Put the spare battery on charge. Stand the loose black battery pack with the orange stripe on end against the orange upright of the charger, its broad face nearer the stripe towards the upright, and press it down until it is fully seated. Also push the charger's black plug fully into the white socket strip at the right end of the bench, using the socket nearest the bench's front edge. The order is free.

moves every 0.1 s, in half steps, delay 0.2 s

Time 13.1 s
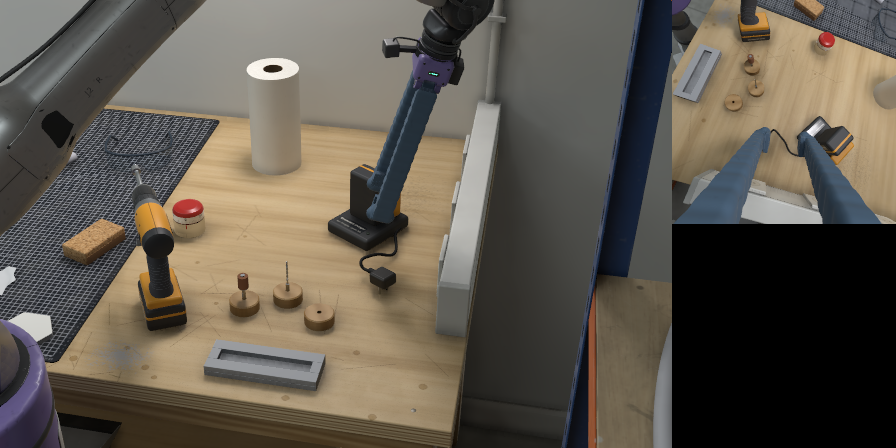C533 R524736629473595513510489599059e474585557

R502516466501534513500
R501522470501534513500
R501526474499534513500
R501530478499534513500
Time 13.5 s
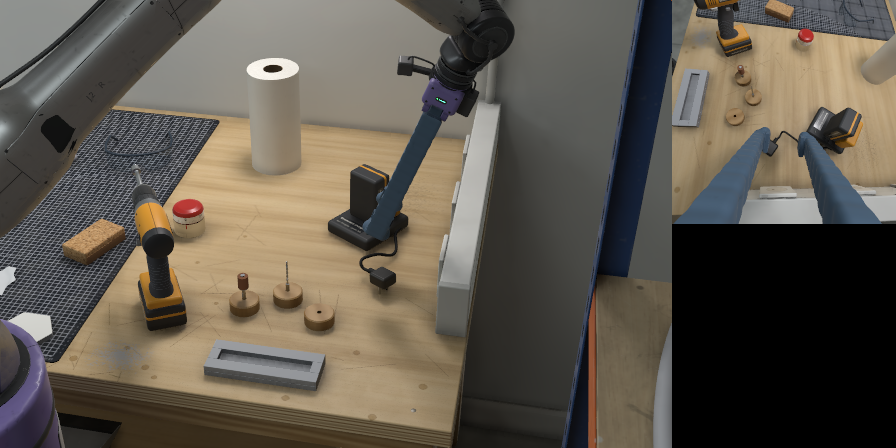C533 R525740621468592522537491592059e480585549

R501536483499536513500
R499538487501534513500
R499534493500530511500
R499528497499524506500
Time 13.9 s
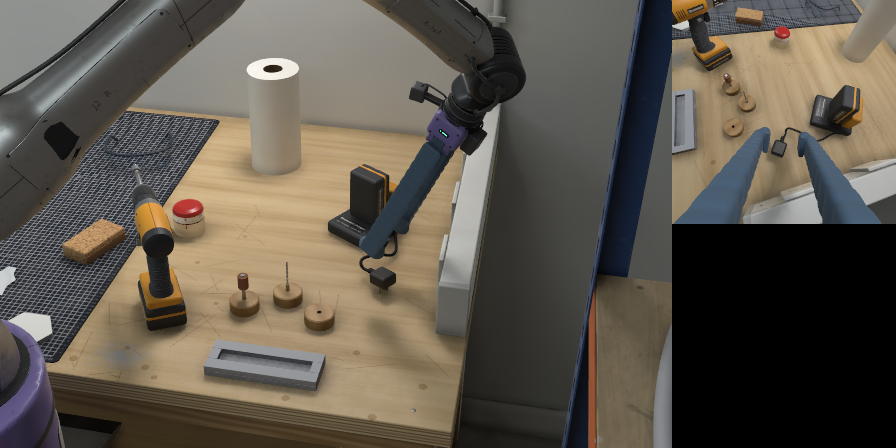C533 R526748616466589530561497579059e485589544

R499516497501514503500
hold
hold
hold
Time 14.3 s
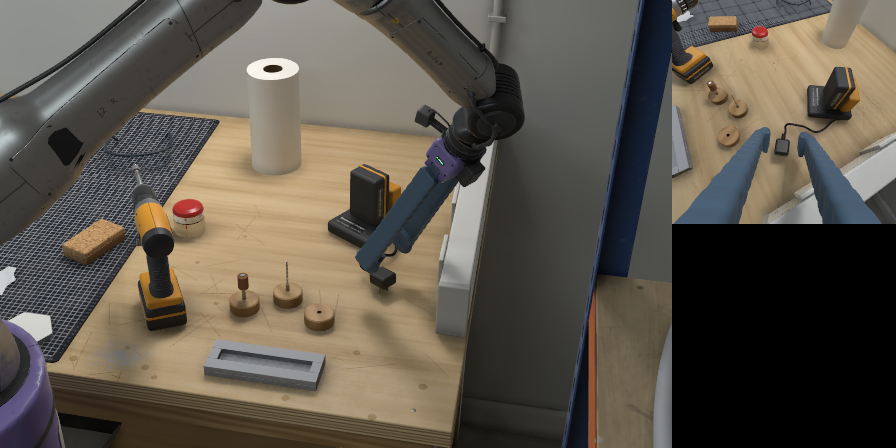C533 R526753616466587536572500569059e487590542

hold
hold
R496496500
hold
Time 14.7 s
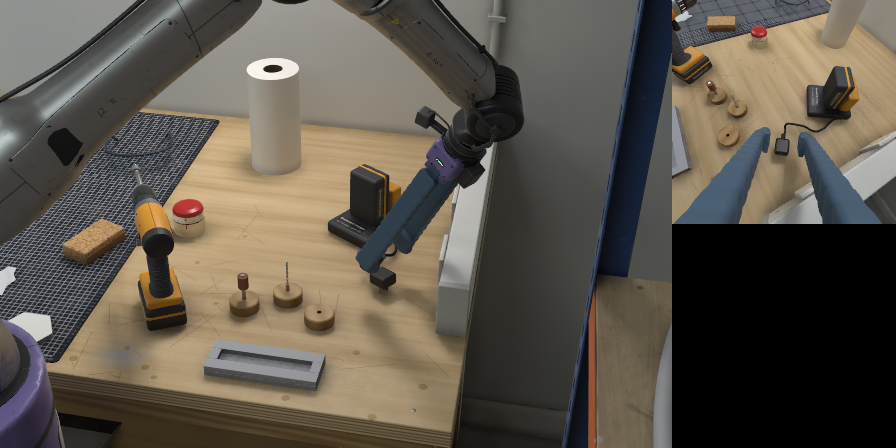C533 R526753616466587535572500569059e487590543

hold
hold
R497512497501500503500
R495528496503500503500
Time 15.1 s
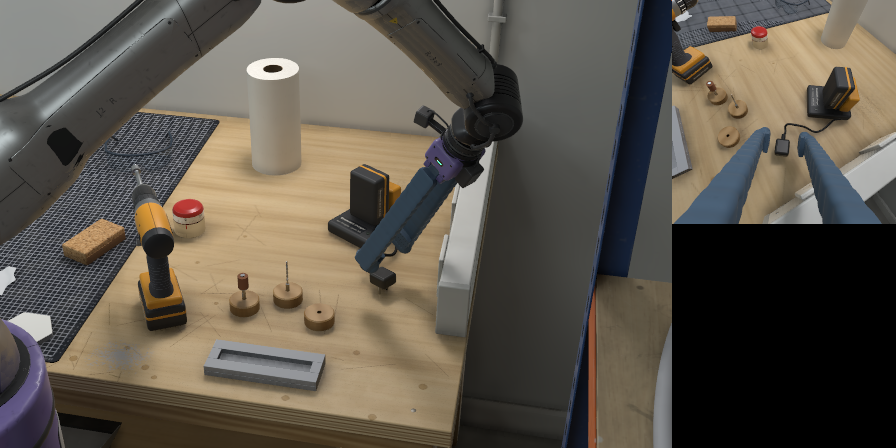C533 R525753616466587535572500569059e487590543

R496536498503500503500
R495534502
R492530503
R495524502
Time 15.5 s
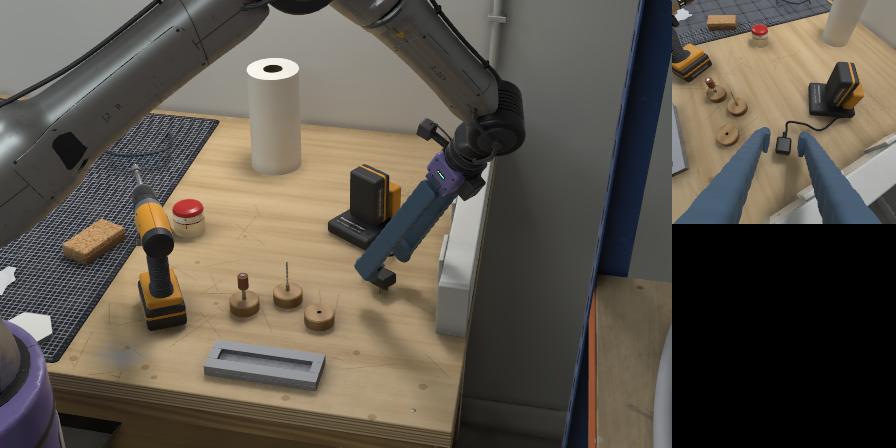C533 R525760616464586536572501569059e490596543

R496516500
R498506499501500498460
R498500499501500498460
R498498499500502500460
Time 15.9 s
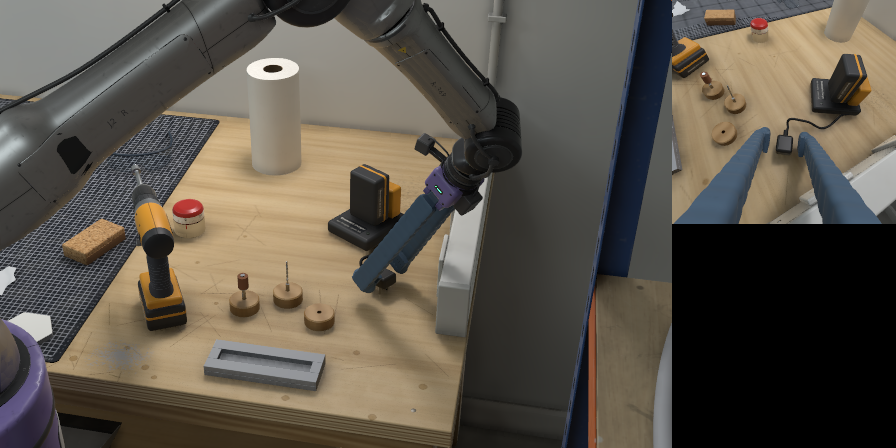C533 R524765616464586536572501570059e492598544

R498498499500502500464
hold
hold
hold
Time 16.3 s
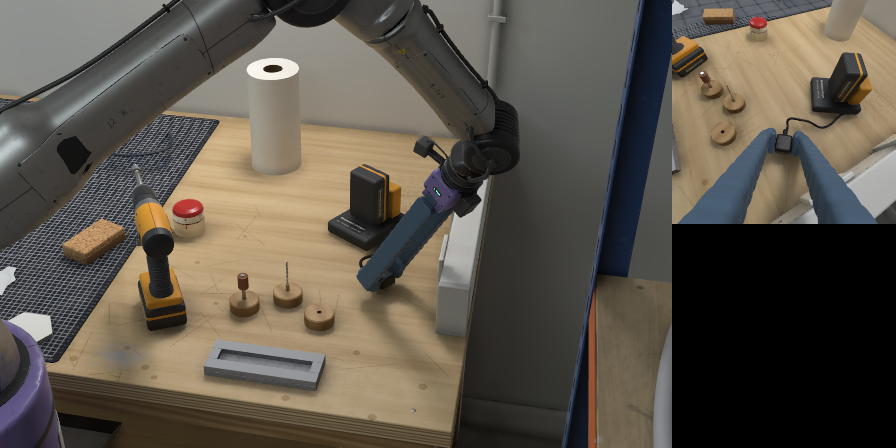C533 R524765616465586537572500569034e491598544

hold
R500484500497496492500
R500472500491494485500
R498470499485492476500
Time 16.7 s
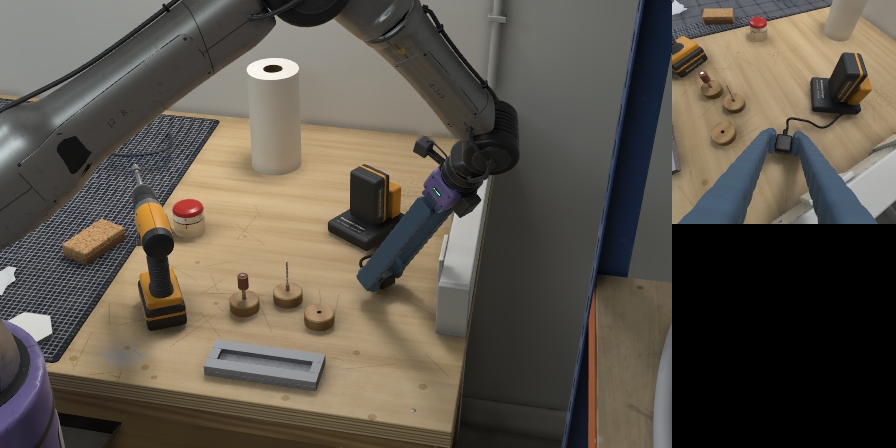C533 R524765616465586537572500569034e490596544

R499476497483488470500
R501482498481488469500
R503484499481488469500
R502486501481488469500
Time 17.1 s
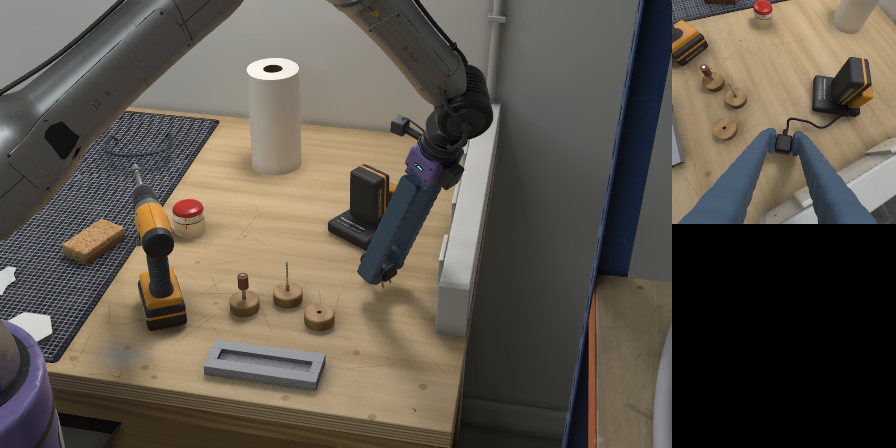C533 R525760616480594526567493574034e477583550

R500486500479488469500
R501488498479488469500
R502490501481488469500
R502492501483490470500
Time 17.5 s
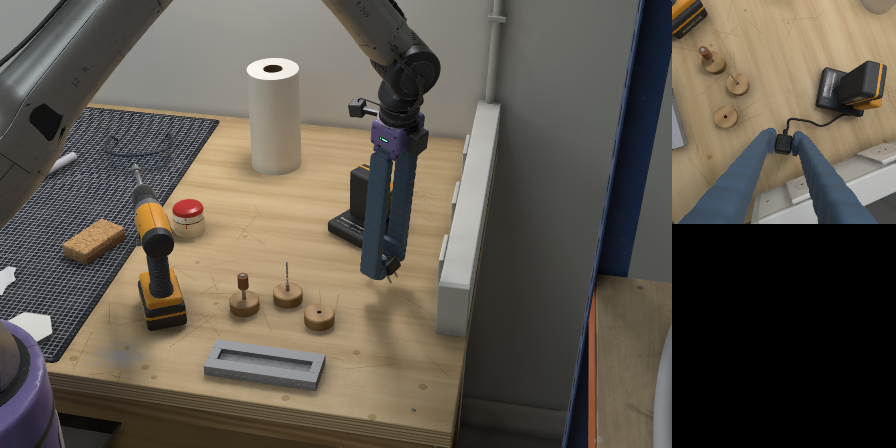C533 R525758617501599512558489581034e463574558

R500492500484490473500
R500494500485490476500
R502496501485492476500
R502498501485492476500
